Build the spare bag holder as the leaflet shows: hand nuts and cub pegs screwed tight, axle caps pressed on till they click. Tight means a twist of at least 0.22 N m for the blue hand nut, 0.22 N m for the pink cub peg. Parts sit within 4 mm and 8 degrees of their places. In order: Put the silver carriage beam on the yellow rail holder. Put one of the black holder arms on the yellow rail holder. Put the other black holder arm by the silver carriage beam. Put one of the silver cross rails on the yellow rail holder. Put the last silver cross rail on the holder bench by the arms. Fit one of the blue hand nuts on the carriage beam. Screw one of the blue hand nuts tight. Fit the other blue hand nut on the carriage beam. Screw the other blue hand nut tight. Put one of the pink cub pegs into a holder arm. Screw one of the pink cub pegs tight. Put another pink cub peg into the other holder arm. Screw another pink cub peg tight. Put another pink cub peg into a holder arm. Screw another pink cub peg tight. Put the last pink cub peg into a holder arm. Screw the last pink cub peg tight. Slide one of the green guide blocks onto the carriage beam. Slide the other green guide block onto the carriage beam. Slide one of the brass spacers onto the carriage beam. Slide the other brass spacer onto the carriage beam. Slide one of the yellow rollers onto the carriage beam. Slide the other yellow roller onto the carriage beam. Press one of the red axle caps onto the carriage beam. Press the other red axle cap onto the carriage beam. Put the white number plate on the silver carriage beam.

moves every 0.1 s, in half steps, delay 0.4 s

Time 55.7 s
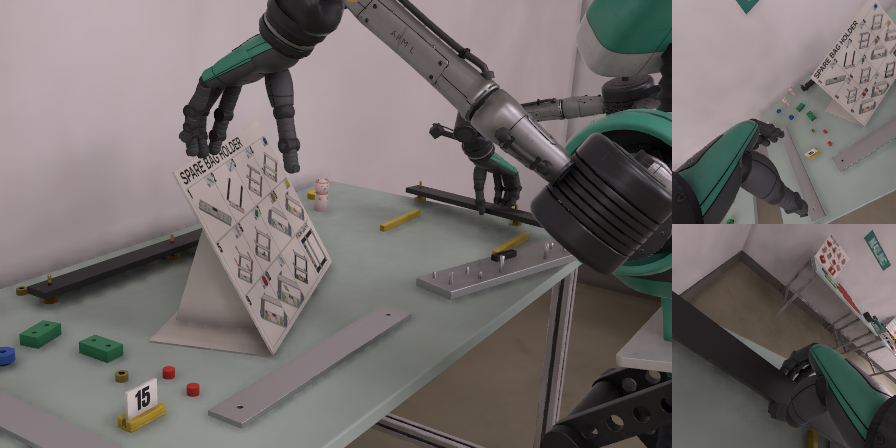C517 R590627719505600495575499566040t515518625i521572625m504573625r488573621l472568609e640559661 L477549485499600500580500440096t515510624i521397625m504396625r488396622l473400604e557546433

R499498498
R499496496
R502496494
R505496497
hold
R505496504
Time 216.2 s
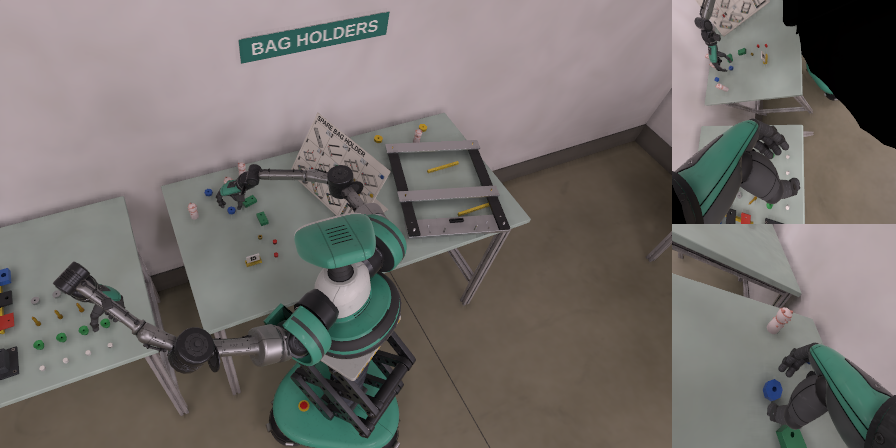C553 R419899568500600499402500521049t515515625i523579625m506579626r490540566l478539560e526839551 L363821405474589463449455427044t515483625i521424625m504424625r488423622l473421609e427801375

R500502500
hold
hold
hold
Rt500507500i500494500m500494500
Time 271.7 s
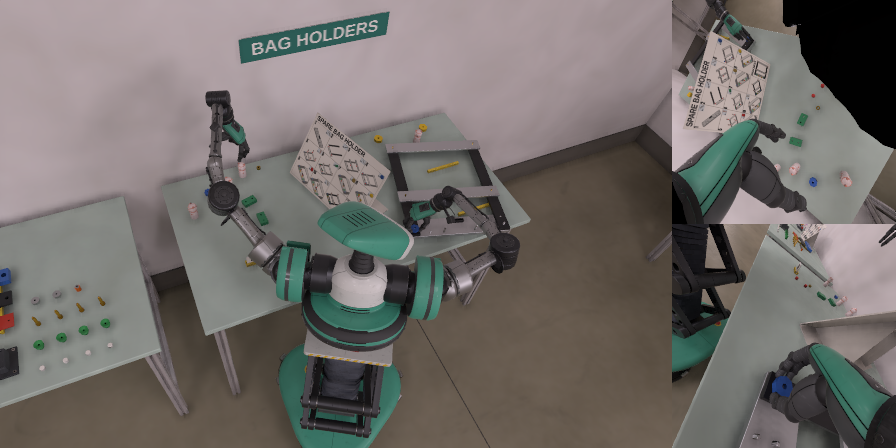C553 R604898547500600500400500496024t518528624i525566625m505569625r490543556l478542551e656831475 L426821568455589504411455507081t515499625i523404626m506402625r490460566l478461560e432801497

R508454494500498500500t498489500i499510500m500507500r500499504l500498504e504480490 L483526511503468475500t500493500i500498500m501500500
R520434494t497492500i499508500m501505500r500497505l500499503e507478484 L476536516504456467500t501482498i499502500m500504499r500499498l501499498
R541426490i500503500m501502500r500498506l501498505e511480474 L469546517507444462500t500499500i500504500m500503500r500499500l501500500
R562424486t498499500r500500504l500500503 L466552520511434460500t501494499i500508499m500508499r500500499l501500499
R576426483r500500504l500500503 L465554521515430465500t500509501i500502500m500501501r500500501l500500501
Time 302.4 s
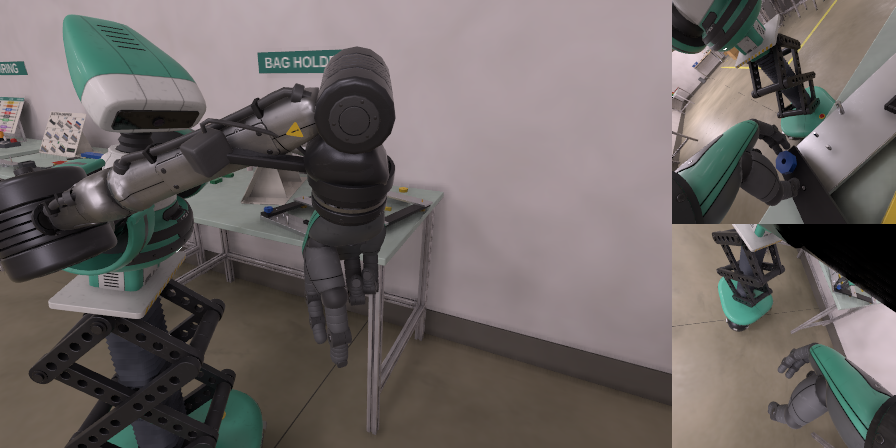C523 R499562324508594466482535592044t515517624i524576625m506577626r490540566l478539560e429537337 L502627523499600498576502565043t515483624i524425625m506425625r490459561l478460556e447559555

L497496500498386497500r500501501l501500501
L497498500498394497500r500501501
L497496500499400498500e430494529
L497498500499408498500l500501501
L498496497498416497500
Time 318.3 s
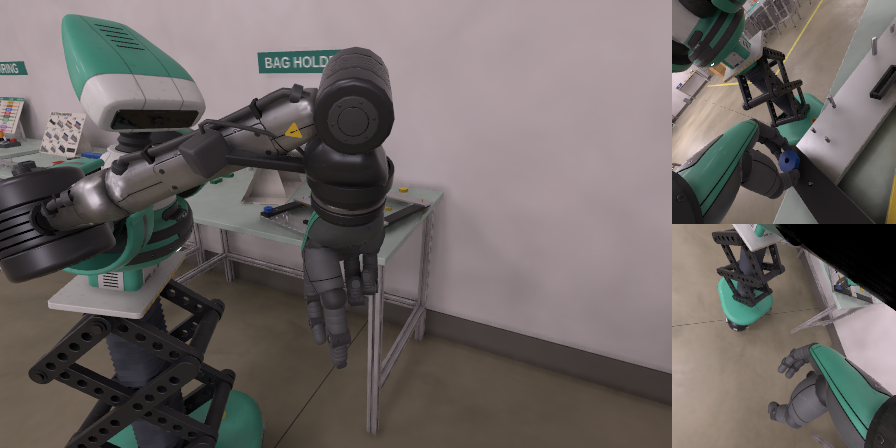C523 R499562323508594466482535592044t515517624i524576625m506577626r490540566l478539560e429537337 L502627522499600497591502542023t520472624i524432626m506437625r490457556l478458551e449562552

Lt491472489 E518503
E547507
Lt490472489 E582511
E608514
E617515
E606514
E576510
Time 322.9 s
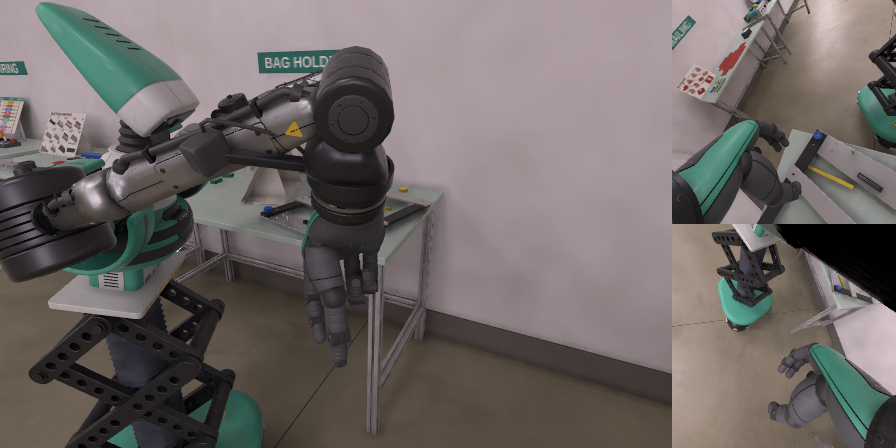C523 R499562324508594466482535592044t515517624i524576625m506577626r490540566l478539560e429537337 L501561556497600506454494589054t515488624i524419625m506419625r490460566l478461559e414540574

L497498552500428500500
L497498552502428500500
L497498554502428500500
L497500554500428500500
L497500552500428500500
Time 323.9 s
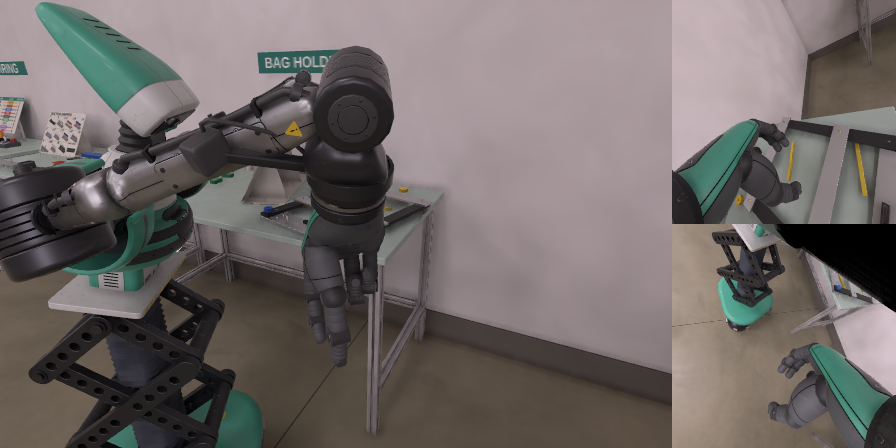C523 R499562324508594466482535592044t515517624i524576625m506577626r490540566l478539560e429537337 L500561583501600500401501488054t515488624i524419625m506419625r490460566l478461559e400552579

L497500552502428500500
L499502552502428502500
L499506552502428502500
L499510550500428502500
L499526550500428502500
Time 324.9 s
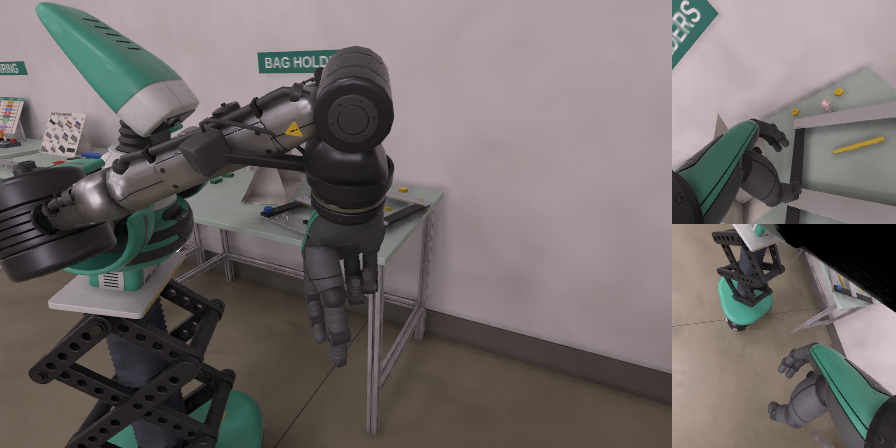C523 R499562324508594466482535592044t515517624i524576625m506577626r490540566l478539560e429537337 L500564609500600499482500402054t515488624i524419625m506419625r490460566l478461559e414543575

L498612508500488500500e508526504
L498610502
L498586502500498500500
L500556500
L500526500
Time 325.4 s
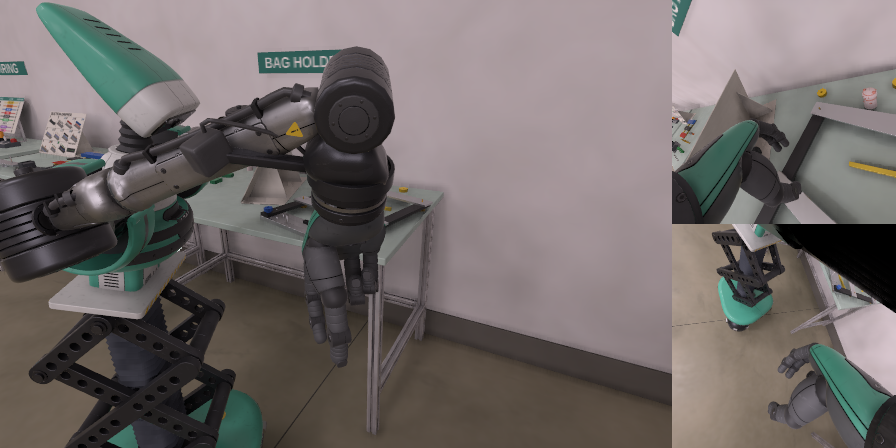C523 R499562324508594466482535592044t515517624i524576625m506577626r490540566l478539560e429537337 L500587618500600500524500403054t515488624i524419625m506419625r490460566l478461559e422546572

hold
hold
hold
hold
B503502500
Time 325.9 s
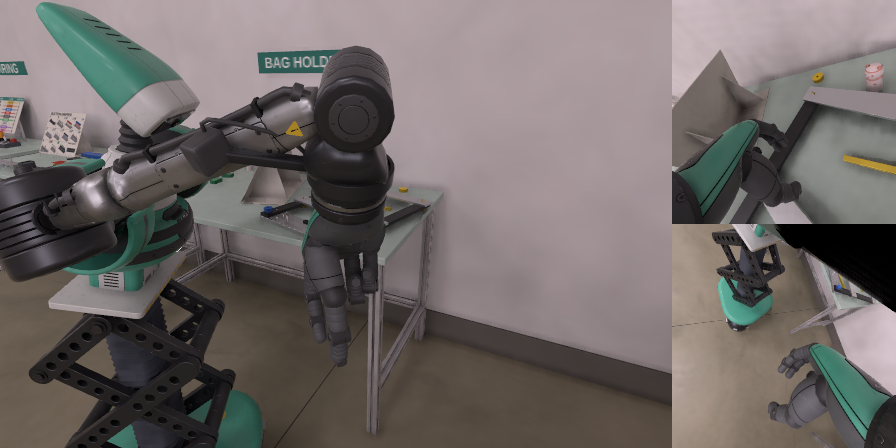C523 R499562324508594466482535592044t515517624i524576625m506577626r490540566l478539560e429537337 L500607619500600499527499404054t515488624i524419625m506419625r490460566l478461559e423552573

B508506500
B515511500
B521516500
B526520501
B531523501
B535526501
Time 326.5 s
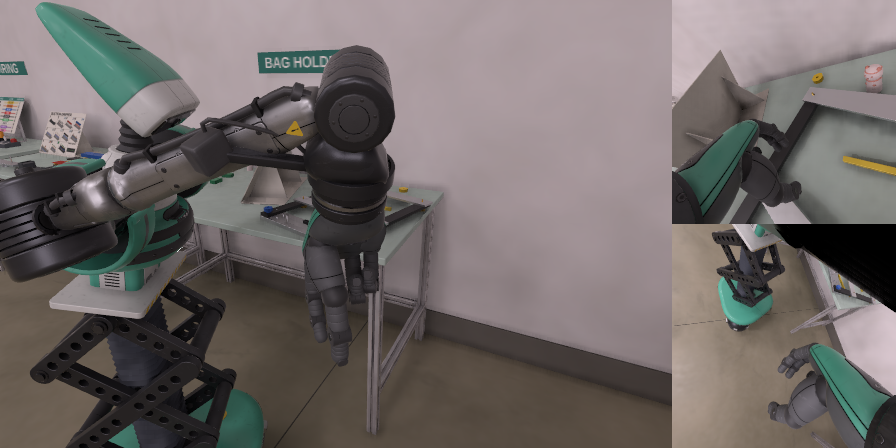C523 R500562324508594466482535592044t515517624i524576625m506577626r490540566l478539560e430537338 L501606619500600499526499404054t515488624i524419625m506419625r490460566l478461559e424552574

B538529500
B540530501
B541531501
B541531501
B540531501
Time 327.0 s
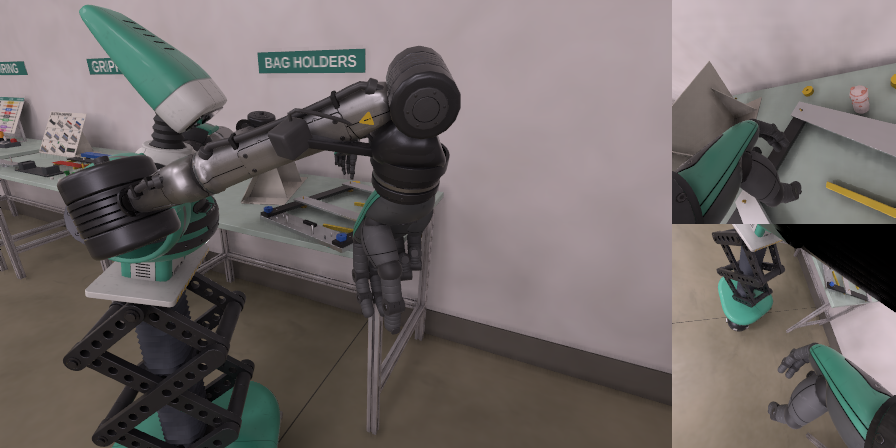C523 R514561336508594466481535592044t515517624i524576625m506577626r490540566l478539560e444537349 L514606630500600499527499404054t515488624i524419625m506419625r490460566l478461559e437552585

B538529501
B535526501
B531523500
B526520501
B521516500
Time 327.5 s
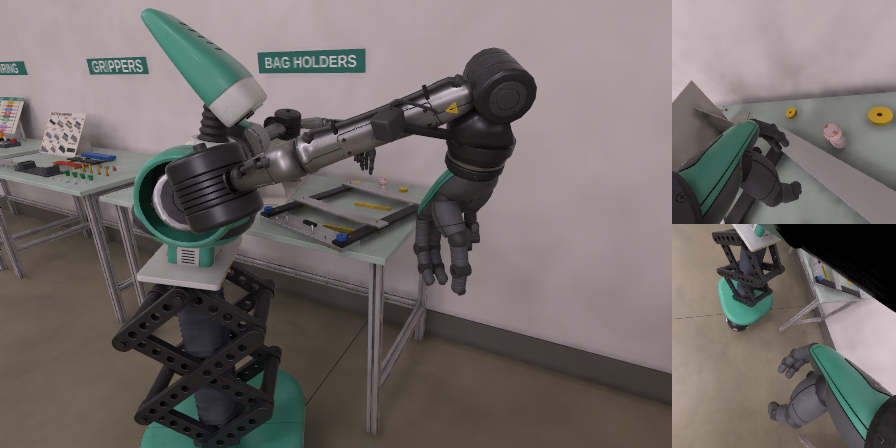C523 R535562352508594466481535592044t515517624i524576625m506577626r490540566l478539560e465537365 L534607647500600499527499404054t515488624i524419625m506419625r490460566l478461559e457552601

B515511501
B509507500
hold
hold
hold
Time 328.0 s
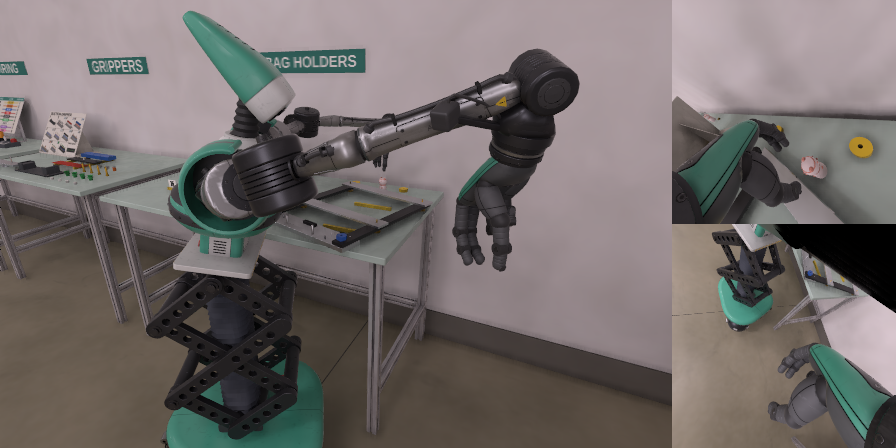C523 R550562365508594466481535592044t515517624i524576625m506577626r490540566l478539560e480537377 L548607659500600499527499404054t515488624i524419625m506419625r490460566l478461559e471552613

hold
hold
L500518498
L498534496
L496542496500502500500
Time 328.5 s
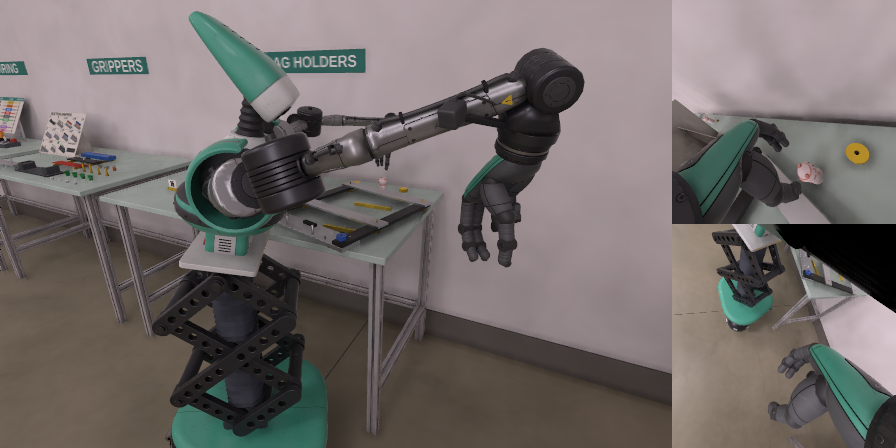C523 R551562366508594466481535592044t515517624i524576625m506577626r490540566l478539560e482537379 L550606661500600499527499404054t515488624i524419625m506419625r490460566l478461559e474552615

L498538498
L500526500
L500516500
L500508500
hold
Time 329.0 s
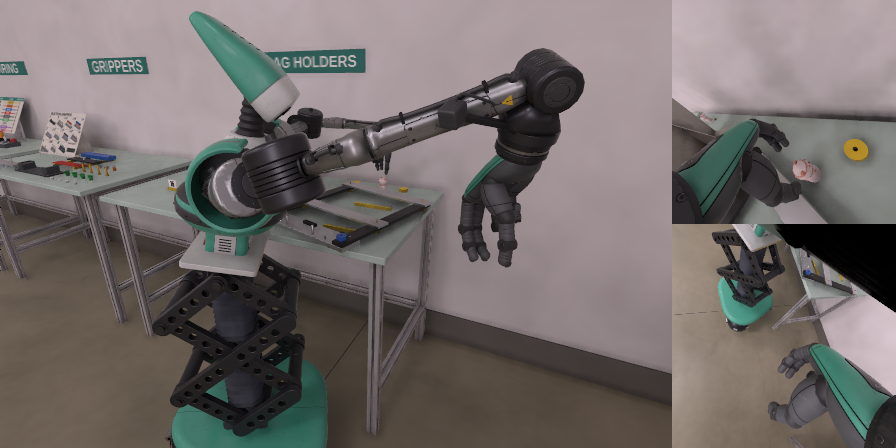C523 R551562366508594466481535592044t515517624i524576625m506577626r490540566l478539560e482537379 L550613660500600499526499404054t515488624i524419625m506419625r490460566l478461559e473554615

hold
hold
L502516500498500500500
L504532500
L502546500
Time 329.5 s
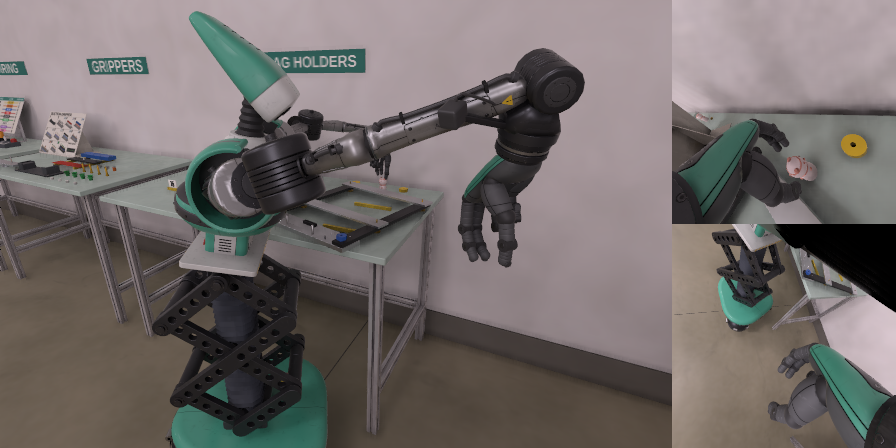C523 R551562366508594466481535592044t515517624i524576625m506577626r490540566l478539560e482537379 L550617660500600499526499404054t515488624i524419625m506419625r490460566l478461559e474555615

L500550498
L500548498
L500538500
L500526500
L498518500
L500510500
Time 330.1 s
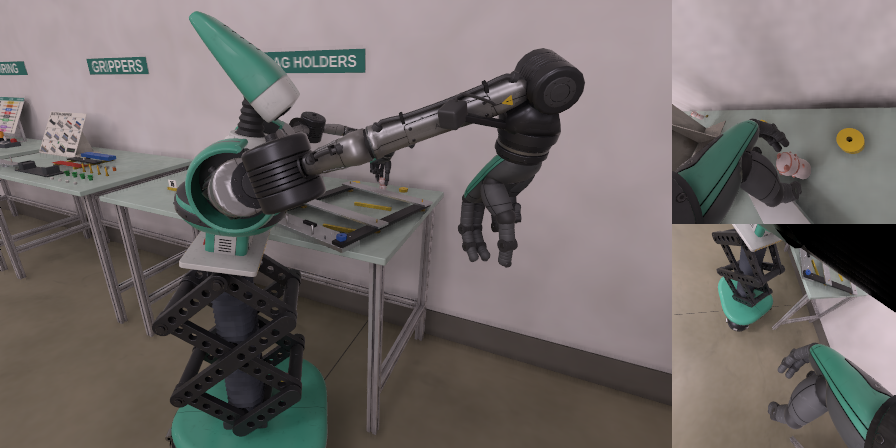C523 R552562366508594466481535592044t515517624i524576625m506577626r490540566l478539560e482537379 L550625660500600498527498404054t515488624i524419625m506419625r490460566l478461559e475557614

hold
L500502500
hold
hold
hold
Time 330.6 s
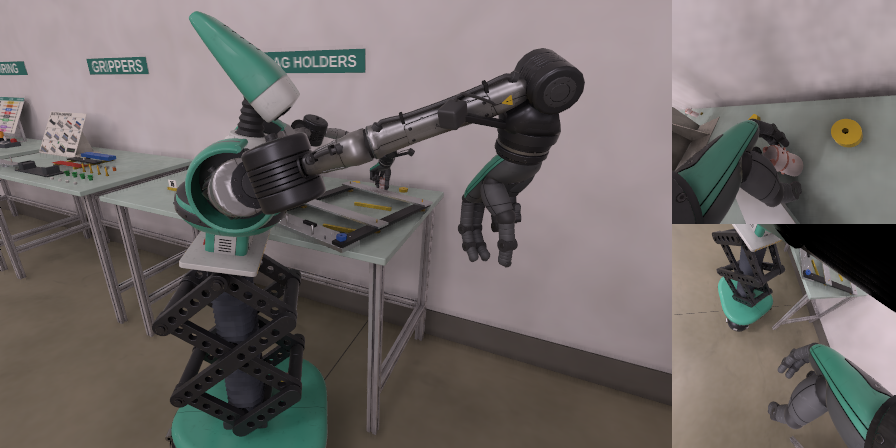C523 R551562366508594466481535592044t515517624i524576625m506577626r490540566l478539560e482537379 L550632660500600498527498404054t515488624i524419625m506419625r490460566l478461559e477560614

Lt500494500i500506500m500505500
Lt500489500i500511500m500511500
Lt500488500i500512500m500512500
Lt500489500i500512500m500512500
Lt500492500i500505500m500505500
Lt500497500i500504500m500504500
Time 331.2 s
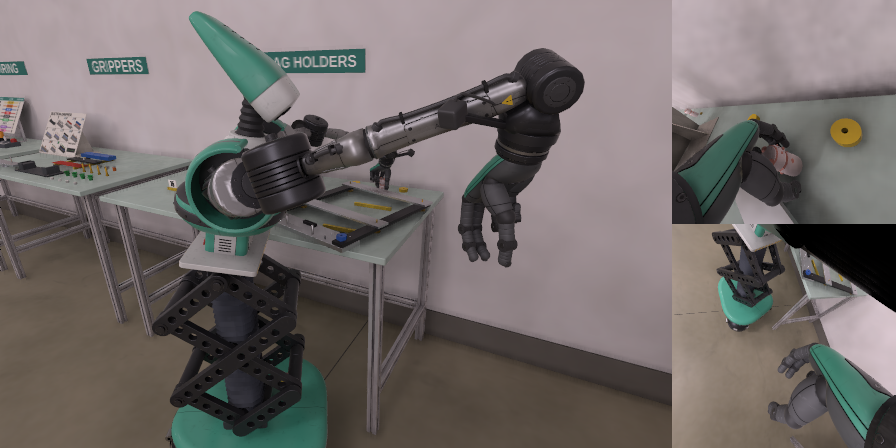C523 R551562366508594466481535592044t515517624i524576625m506577626r490540566l478539560e482537379 L550633660500600498527498404048t515485624i524422625m506422625r490460566l478461559e477560614

Lt500495499i499504499m500503499r500500499
Lt501481494i498510497m499510496r500500497l501500498
Lt503470489i498515495m499514494
Lt503474491i498513496m499512495r500500497l501500497
Li498514496m500513495r500500497
Lt502478492l501500498
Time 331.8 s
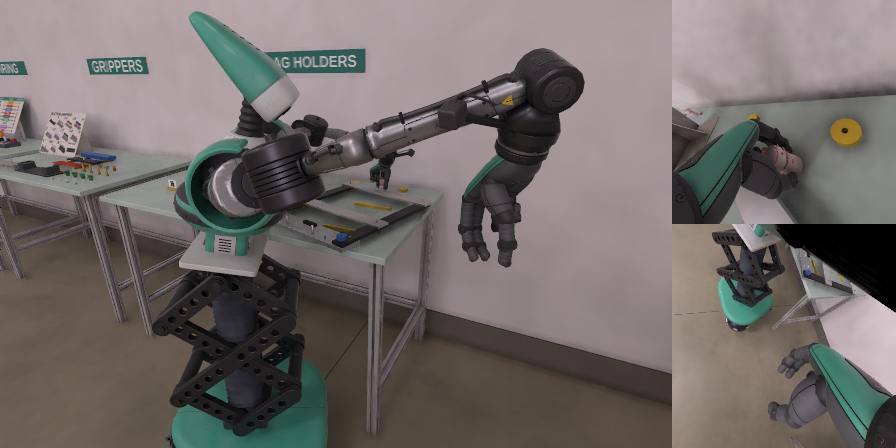C523 R551562366508594466481535592044t515517624i524576625m506577626r490540566l478539560e482537379 L550633660500600498527498404025t515474625i524434626m506434625r490460566l478461559e477560614

Lt502480494i499513497m500512496r500500497l500500498
L500496500t501482495i499511497m500510497l500500498
L500490500t501483495i498510497m500509497r500499497l500499498
L500482500t501486496i498508497m500507497r500499497l500499498e498486500
L500472498t501488497i499507498m500506498l500499498
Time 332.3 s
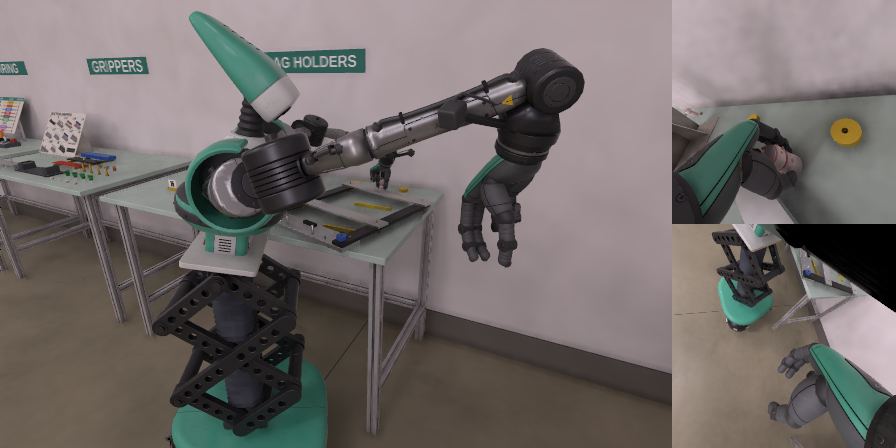C523 R551562366508594466481535592044t515517624i524576625m506577626r490540566l478539560e482537379 L550633660500600498527498404023t515473624i524435625m506435625r490460561l479461555e477560614

L502462486500502498500i499506498r500499498
L503458468500506500500t501486496i499507498l500499499
L504454442500512500500t501485496m500507497r500499499l500499499
L505458412500518500500i499508498r500498499
L505462394500524500500t502484496m500508497
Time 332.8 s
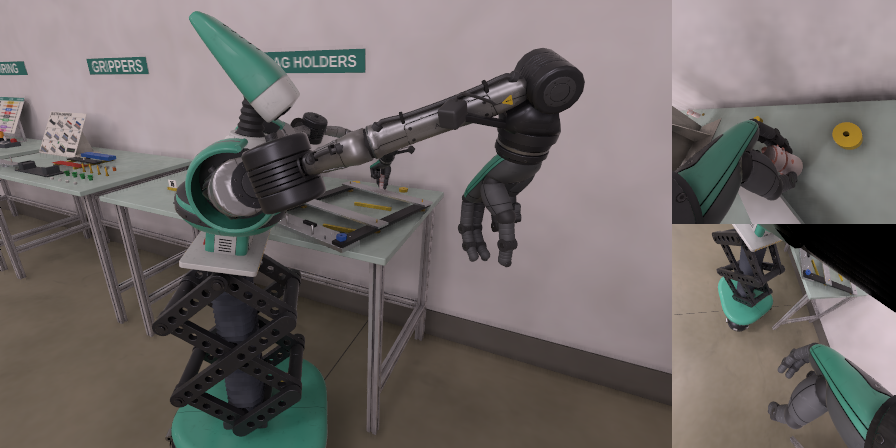C523 R551562366508594466481535592044t515517624i524576625m506577626r490540566l478539560e482537379 L550628660500600498527498404024t515474624i524435625m506435625r490459557l478459552e477558614

L508470386500526502500t502483496i498509498
L510474384498524502500e494488502
L510478382498524500500e502486498
L510480380498526500500t501485496i499508497e508486496
L508482380498526502500t501486496m499507497e516488493
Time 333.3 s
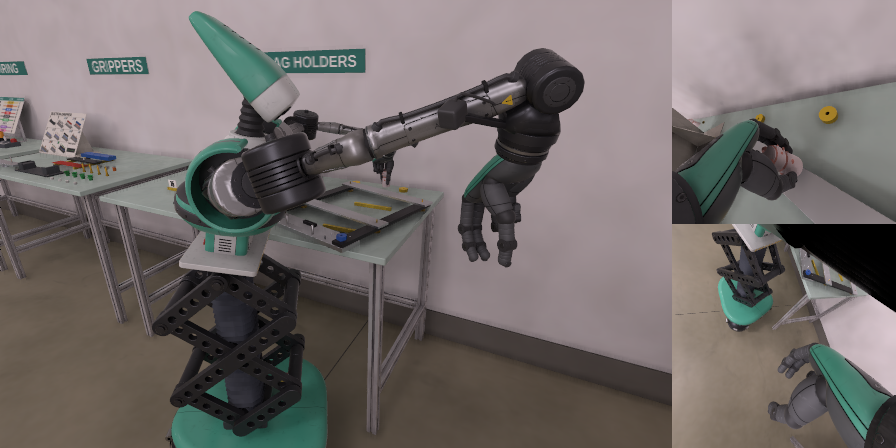C523 R551562366508594466481535592044t515517624i524576625m506577626r490540566l478539560e482537379 L551618640501600499512499401024t515474624i524435625m507435625r490457556l478458551e469555617

L508480382498526502500t501488497i499507498m499506498e522486489
L508480382500524502500e529482485
L508478382500524500500t501485496i499508498m500507497e535480481
L508480382498526502500t501484496e539482477
L510480384498526502500e543482473
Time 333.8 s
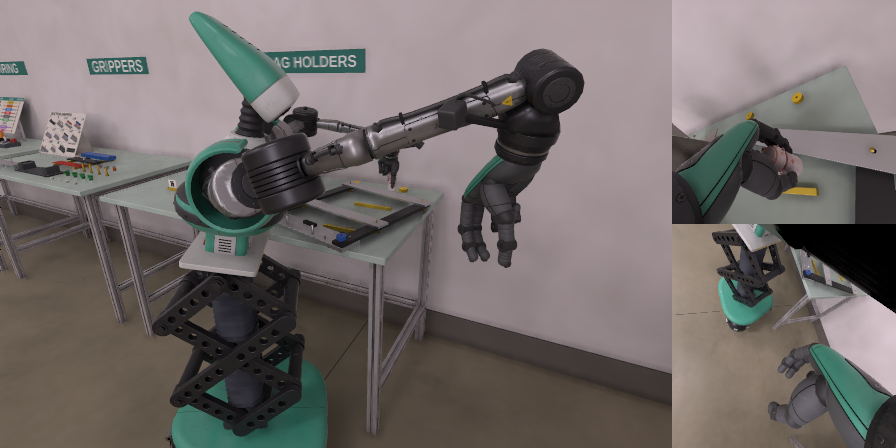C523 R551562366508594466481535592044t515517624i524576625m506577626r490540566l478539560e482537379 L553612608499600499488499401024t515474624i524435625m506435625r490457556l478458551e471551616

L510480384498526500500t501485496e545478467
L508480384498524500500e547476464
L508478384498524500500e549476458
L507480398500522500500
L504488426500516500500
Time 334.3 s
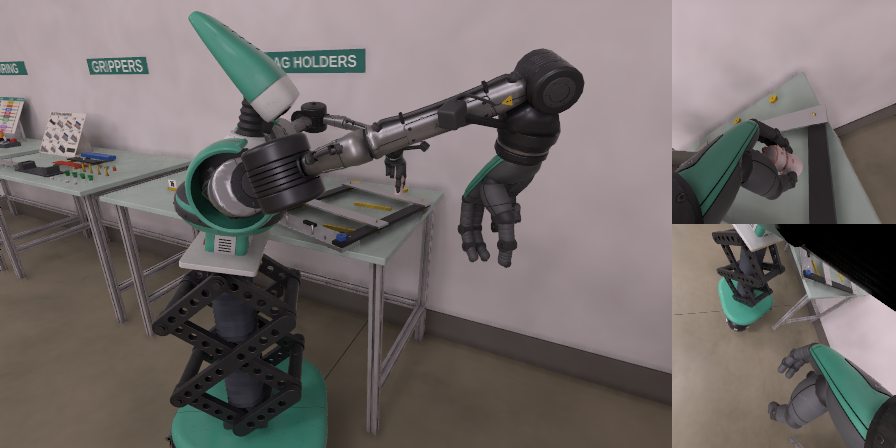C523 R551562366508594466481535592044t515517624i524576625m506577626r490540566l478539560e482537379 L554607581499600499468499405023t515474624i524436625m506435625r490457556l478458551e479547611

L503492458498510500500
L501496484
hold
hold
hold
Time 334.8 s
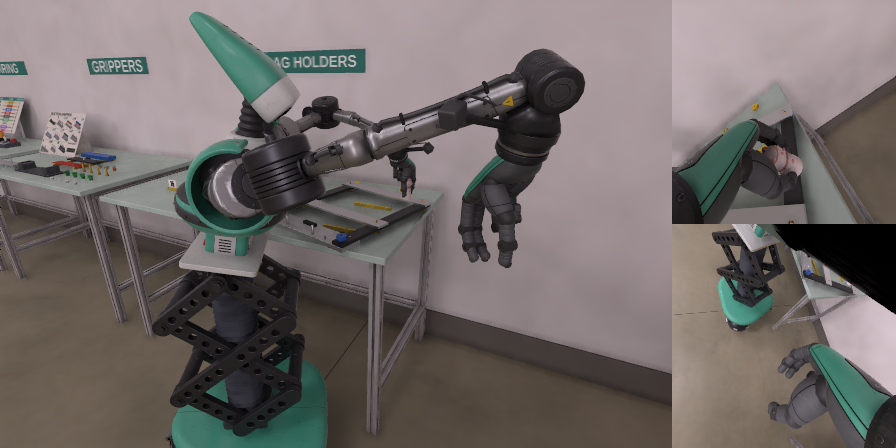C523 R552562366508594466481535592044t515517624i524576625m506577626r490540566l478539560e482537379 L556603556498600499452499413024t515474624i524436625m506435625r490457556l478458551e490542601

L500500500 B499497503
B497489513
B494477526
B492467539
L499496492502500500500 B491459547
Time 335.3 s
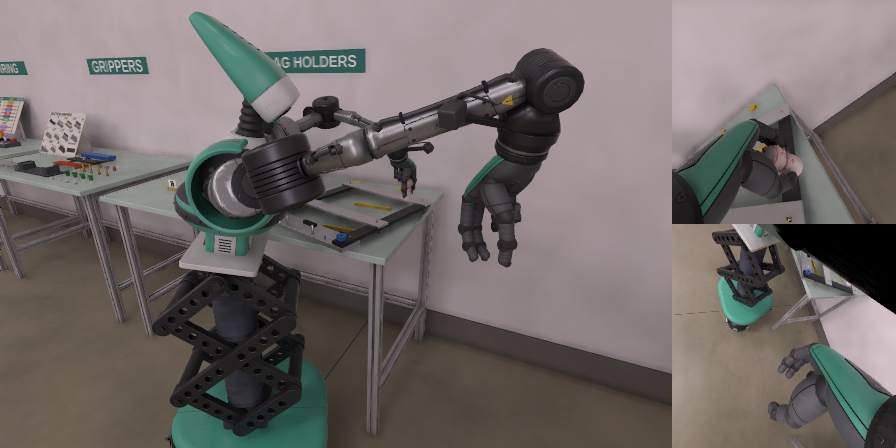C523 R551562366508594466481535592044t515517624i524576625m506577626r490540566l478539560e482537379 L556603556498600499451498413024t515474624i524436625m506435625r490457556l478458551e490542601

B490455552
L500500500 B489454552
B490459548
B492467539
B495478526
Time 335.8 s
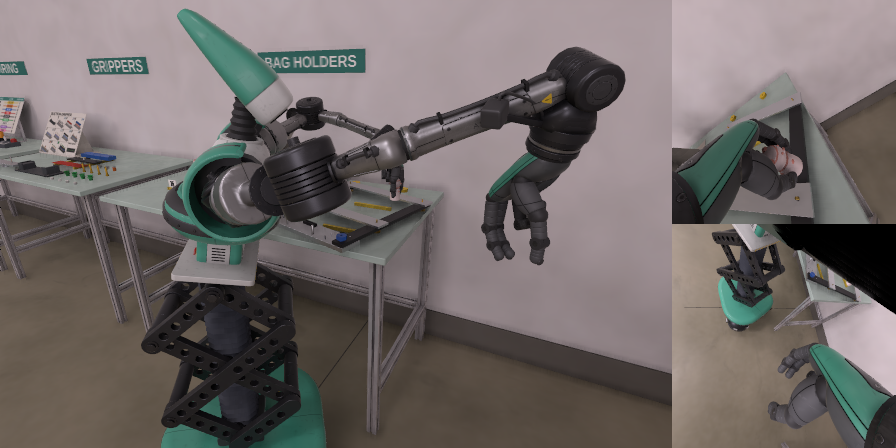C523 R563561367512594467470535589044t515517624i524576625m506577626r490540566l478539560e491537372 L544603555498600499462498408024t515474624i524436625m506435625r490457556l478458551e477542594

B497489513
hold
hold
hold
hold
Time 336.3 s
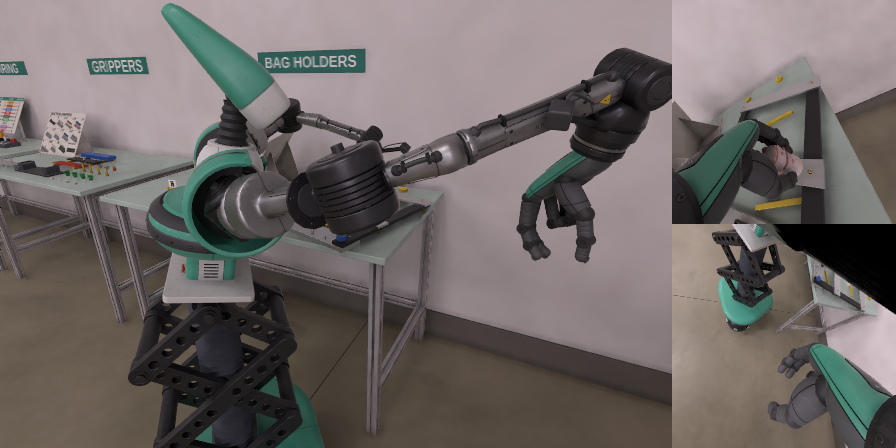C523 R576562368516594469458535584044t515517624i524576625m506577626r490540566l478539560e505537364 L532603553499600499474499403024t515474624i524436625m506435625r490457556l478458551e458542581

hold
hold
hold
hold
hold
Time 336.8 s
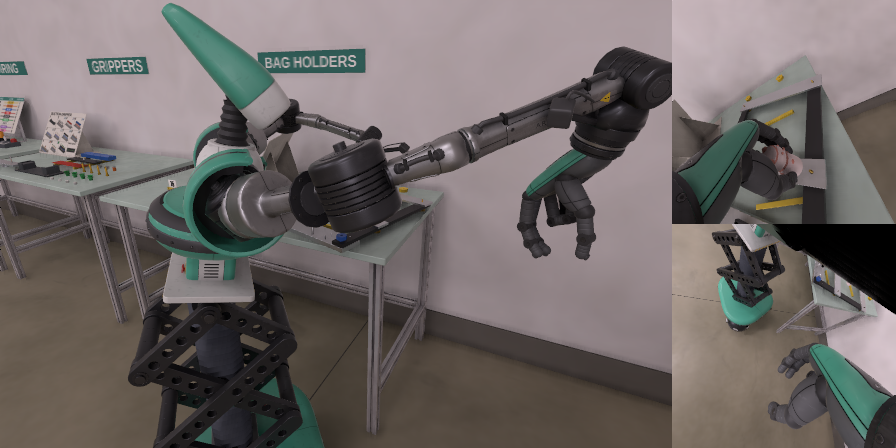C523 R576562369516594469458535584044t515517624i524576625m506577626r490540566l478539560e505537363 L532603554499600499475498403024t515474624i524436625m506435625r490457556l478458551e457542581

hold
L499516502
L498532506t502485496i498508498m500506498
L496542505
L499536504
L498528501
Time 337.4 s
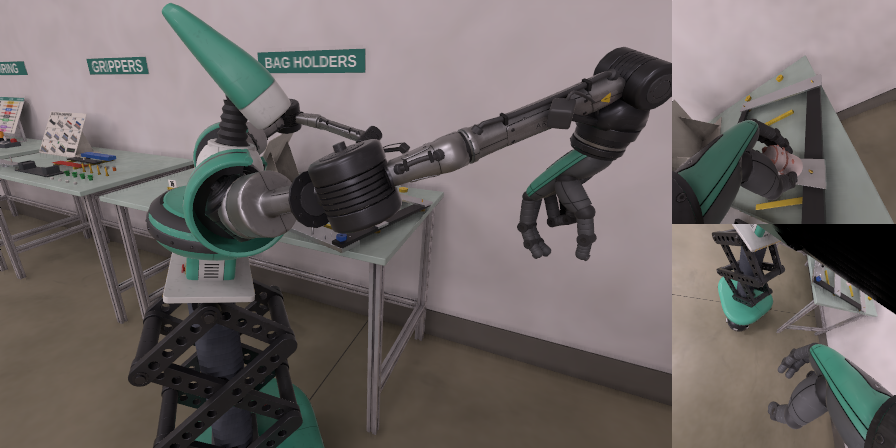C523 R576562369516594469458535584044t515517624i524576625m506577626r490540566l478539560e505537363 L532603554499600499475498403024t515474624i524436625m506435625r490457556l478458551e457542581

L500516500
L498508499
hold
L500500500
hold
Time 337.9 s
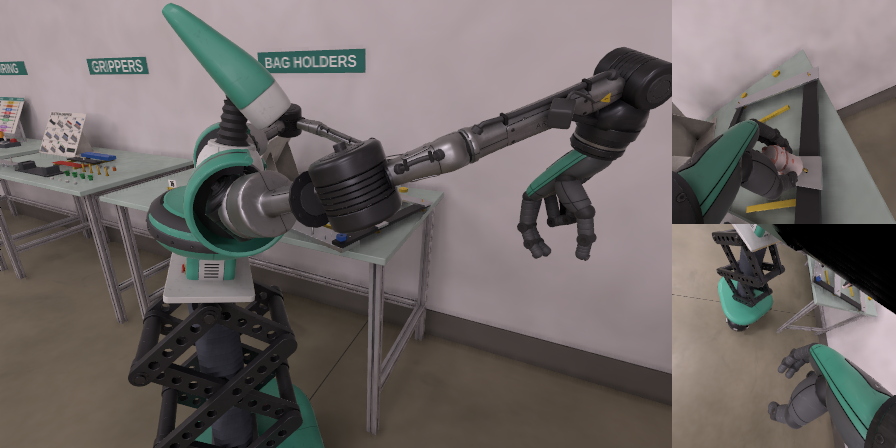C523 R576562369516594469458535584044t515517624i524576625m506577626r490540566l478539560e505537363 L531612554498600498475498403024t516474624i524435626m506435625r490457556l478458551e458546581

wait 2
L500526500502500501500
L501550498e517510492
L501546498e514510494
L500520500502500501500
L499506502
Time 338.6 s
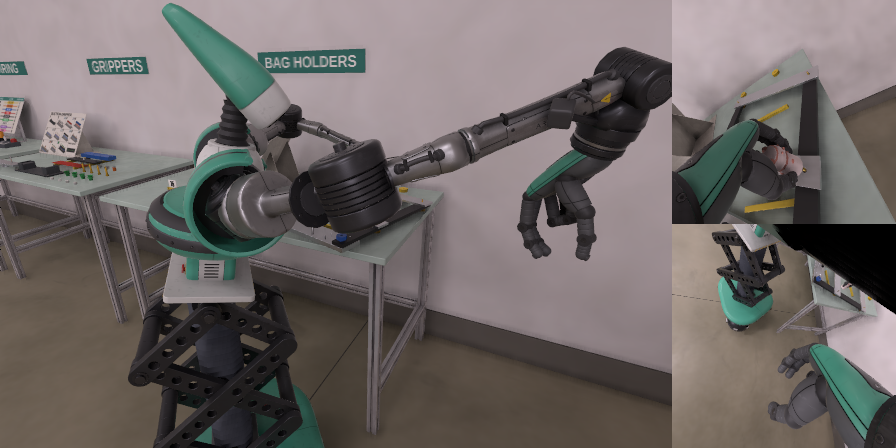C523 R576562369516594469458535584044t515517624i524576625m506577626r490540566l478539560e505537363 L532613554499600498475498403024t516474624i524435626m506435625r490457556l478458551e458546581

L499504502t501486497
L500506500
L500506500
L500504500t501487497
L498502499i499508498
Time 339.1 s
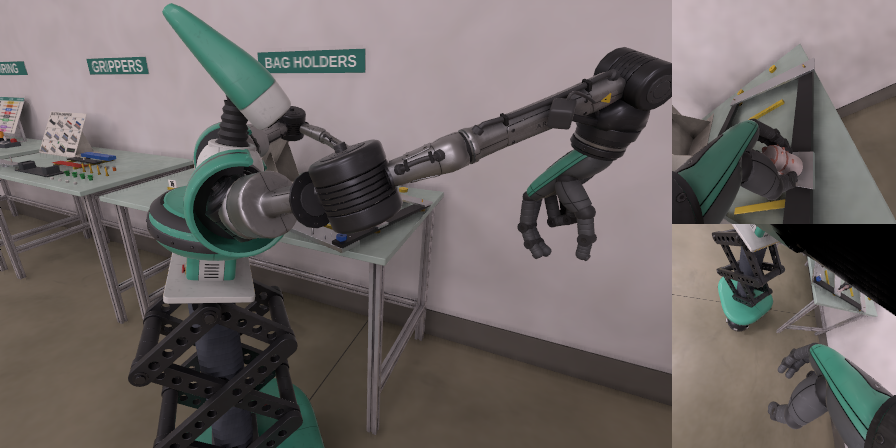C523 R576562369516594469458535584044t515517624i524576625m506577626r490540566l478539560e505537363 L532621554498600500475499403024t516474624i524435626m506435625r490457556l478458551e461548580

Lt501488497i499507498m500505498
hold
Lt501489497
hold
hold
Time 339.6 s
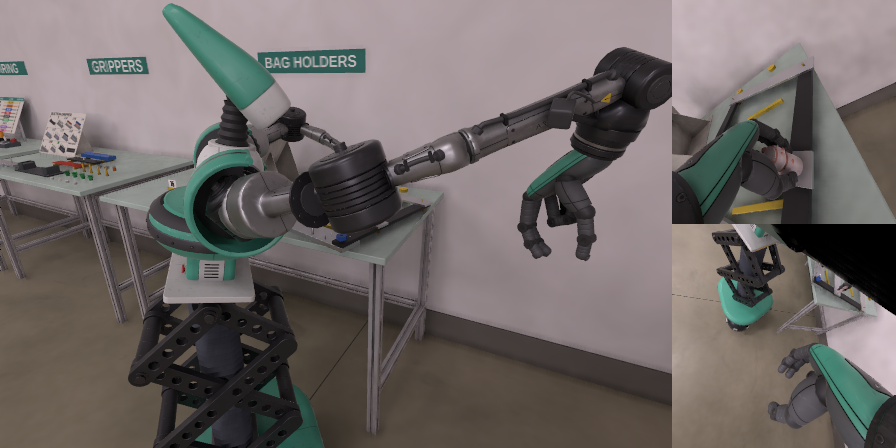C523 R576562369516594469458535584044t515517624i524576625m506577626r490540566l478539560e505537363 L532622554498600500475499403024t516474625i524435626m506435625r490457556l478458551e461549580

Lt501487497i498508498m500506498
Lt501486496i498509497
Lt501485496m500507498
L498498499
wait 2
L498502499499500498500
L496504501499504498500
L496504501498522499500
L498504501498546499500
L498504499498580499500
L498504499500606500500t500484496m500507497e408510537
L496504499500618500500
L496504499500618500500
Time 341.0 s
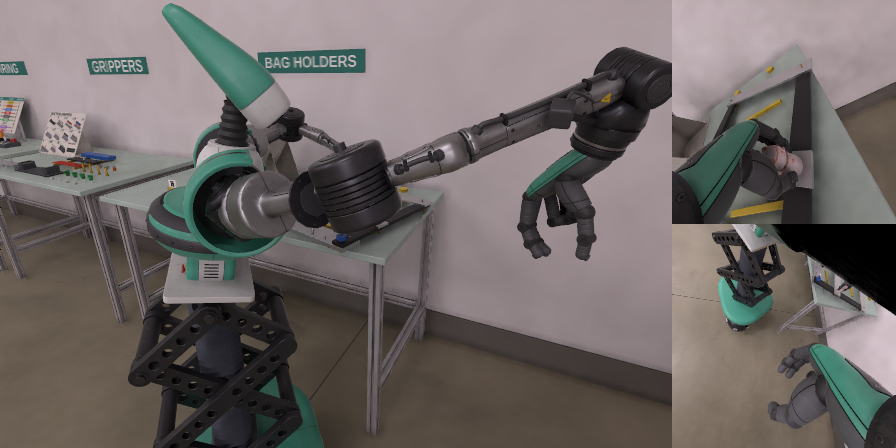C523 R576562369516594469458535584044t515517624i524576625m506577626r490540566l478539560e505537363 L531623554499600499470499405024t516474624i523435625m506435626r490457556l478458551e459549582

L496504499500608500500t499484495i499510497
L496502501500594500500t499484495i499511497m500509497
L496502501498586499500t500483495
L498502501498582499500
L498502501498578499500
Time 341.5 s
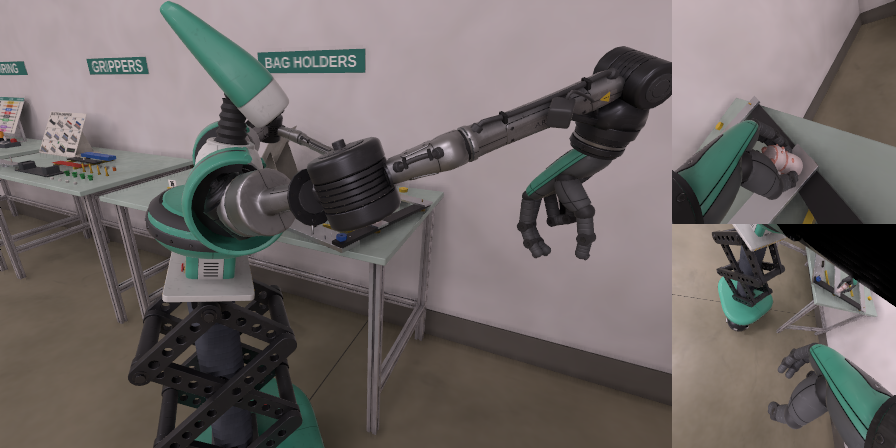C523 R576562369516594469458535584044t515517624i524576625m506577626r490540566l478539560e505536363 L532622554499600499405499470024t516473624i523435625m506434625r490457556l478458551e435553590

L498502501500578500500
L498504501500582500500
L498504501500588500500
L498504501500594500500
L498504501499606502500e580508482
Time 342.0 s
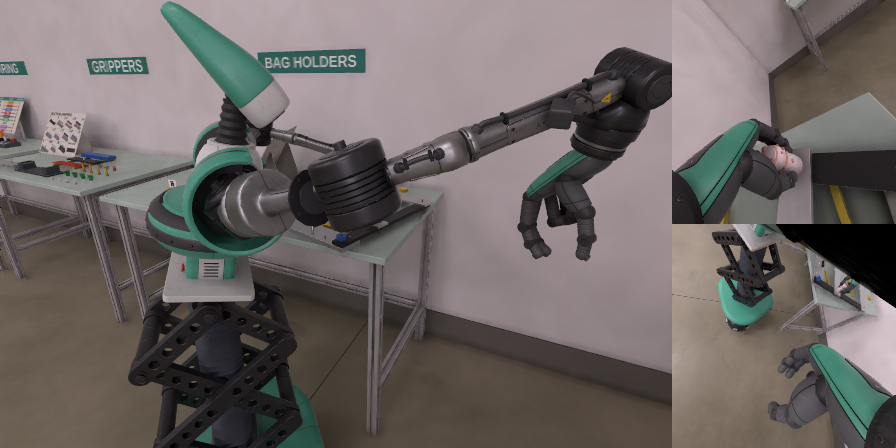C523 R576562369516594469458535584044t515517624i524576625m506577626r490540566l478539560e505536363 L532622554500600499406500535023t515473624i524435625m507434625r490457556l478458551e431555591

L498504501499616502500
L498502499499622502500e610508460
L498502499499622502500
L496502499499622502500e603502441
L496504501502622501500
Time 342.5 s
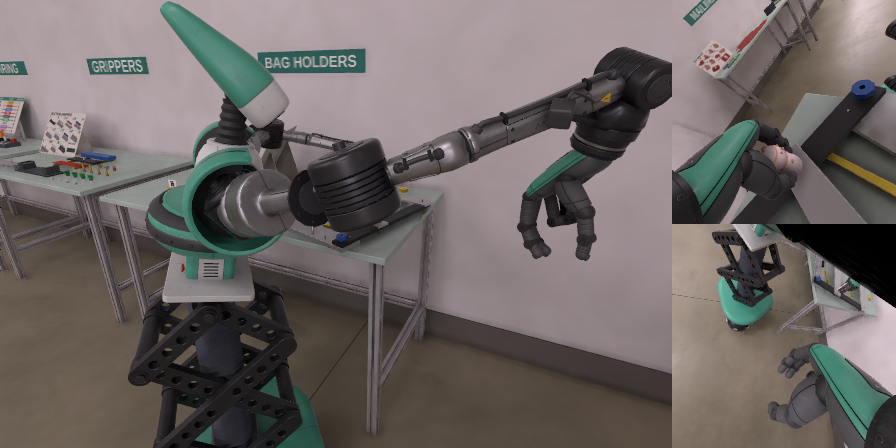C523 R576562369517594469458535584044t515517624i524576625m506577626r490540566l478539560e505537363 L532622554501600498459502591023t515473624i524435625m507434625r490457556l478458551e443557589

L498504501502622501500t503483496e579496438
L498502499502622501500
L498502501501622502500
L498502501503608503500t501483496i498508498m499507498e528484469
L499502502503572503500
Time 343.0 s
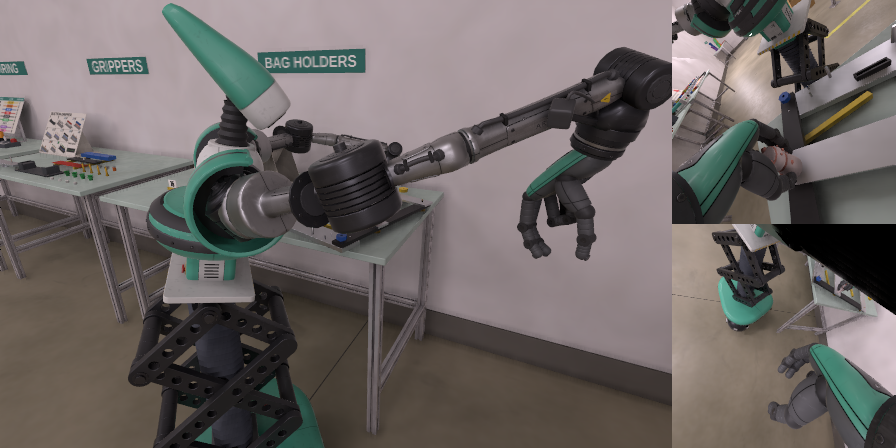C523 R576562369516594469458535584044t515517624i524576625m506577626r490540566l478539560e505537363 L532622554501600497559502581023t514474624i524436625m507435625r490457556l478458551e468559577

L500502500502536501500t501484496i499507498m500505498
L498502499500514500500t501485496
Li499507498
Lt500486496
hold
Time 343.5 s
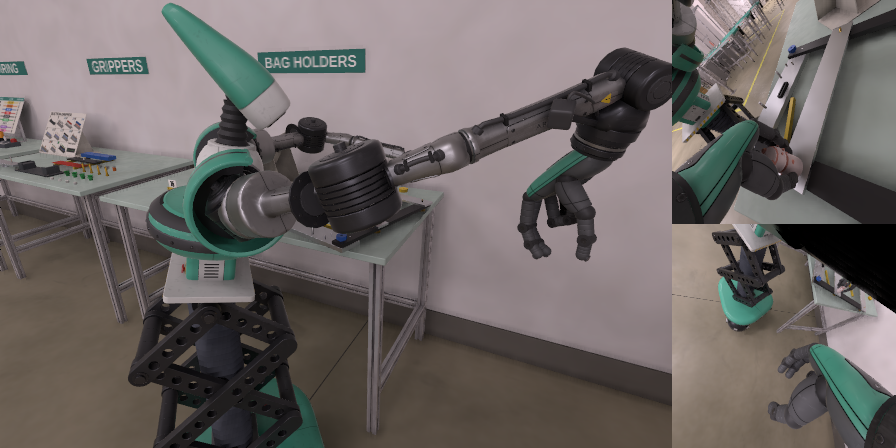C523 R576562369516594469458535584044t515517624i524576625m506577626r490540566l478539560e505537363 L532623554499600497600501502024t516475625i523436625m506436625r490457556l478458551e479556567

Lt500491498i499504499m500503499
L498502501500496500500t500498500i500501500m500501500
L498502501500494500500t500501500i500499500m500499500
Lt500501500i500498500m500498500
L500502500500490500500t500501500i500497500m500497500
L500502500500470500500t500502500i500497500m500497500
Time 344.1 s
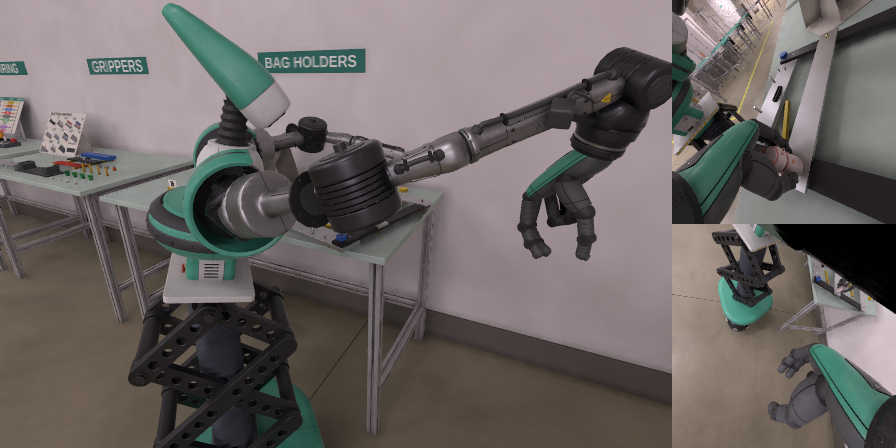C523 R576562369516594469458535584044t515517624i524576625m506577626r490540566l478539560e505537363 L531623554499600497600501496024t516475624i523436625m506436625r490457556l478458551e479556567

L500500500500442500500t500506500i500492500m500492500r500501502l500501502
L500500500500412500500t500508500i500491500m500491500r500501504l500501503e482510520
L498500501500390500500t500504500r500503505l501503504
L499498502498380499500t499500500r500501506l501501505e443504550
L498498499498378499500
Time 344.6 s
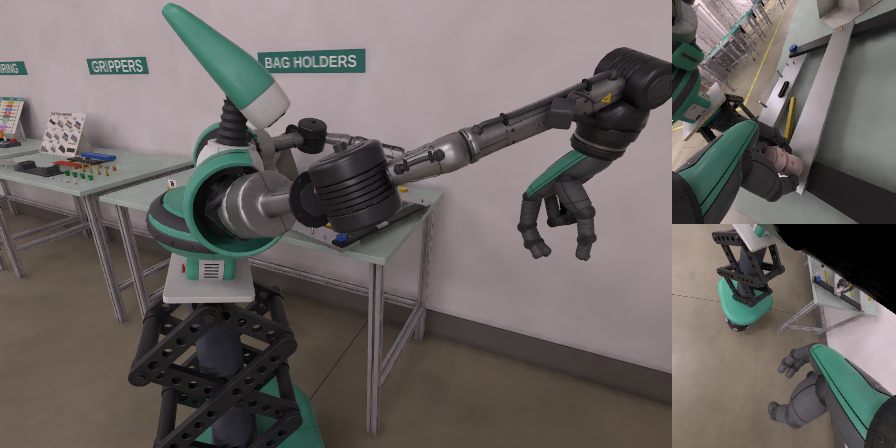C523 R576562369516594469458535584044t515517624i524576625m506577626r490540566l478539560e505537363 L531623554499600498599501512031t516479625i524432625m506432625r490457556l478458551e478556568

L500498500498378499500r500500504l500500503e411498561
L500498500498378499500
L500498500499378498500l500500502e388494554
L498498499499378498500r500500501
L498498499499382498500e399488532
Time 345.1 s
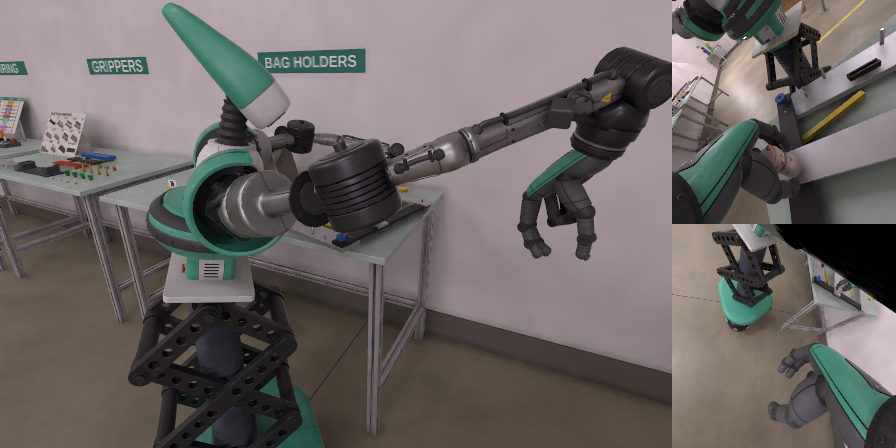C523 R576562369516594469458535584044t515517624i524576625m506577626r490540566l478539560e505537363 L532623554499600498546502589044t515483625i524424625m506424625r490459564l479461557e468558577

L500496500499390498500
L501496498499404496500
L499498498499416496500
L499498498501420498500
L499500498500422500500
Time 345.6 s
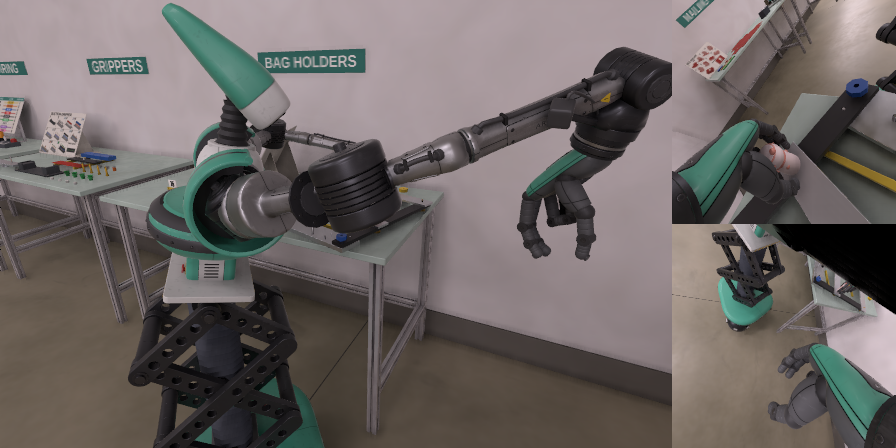C523 R576562369516594469458535584044t515517624i524576625m506577626r490540566l478539560e505537363 L532622555499600498438501578044t515483625i524424625m506424625r490460566l478461560e439556590

L501500498500422500500e489510501
L500498500500420500500
L500498500500412500500
L502498499502404499500
L501502498502396501500
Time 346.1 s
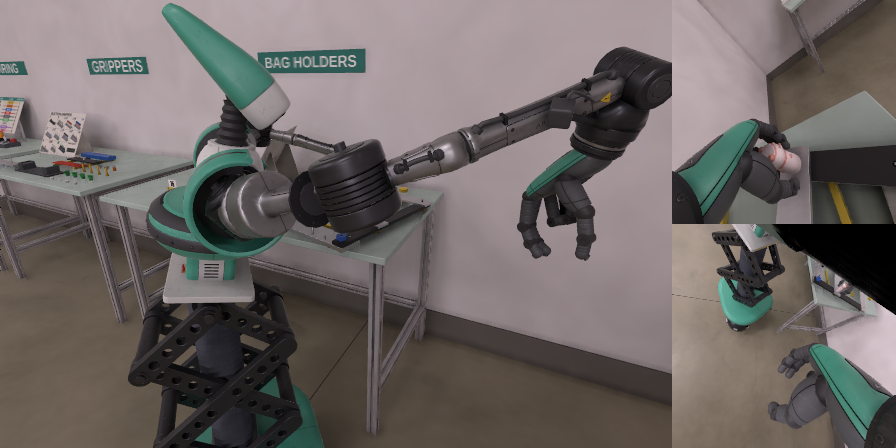C523 R576562369516594469458535584044t515517624i524576625m506577626r490540566l478539560e505537363 L531622554500600498403500525044t515483625i524424625m506424625r490460566l478461560e431556591

L501500498502386501500
L500500500502380501500e610488466
L500500500502378501500
L500498500501378502500e609496449
L497502497501376504500
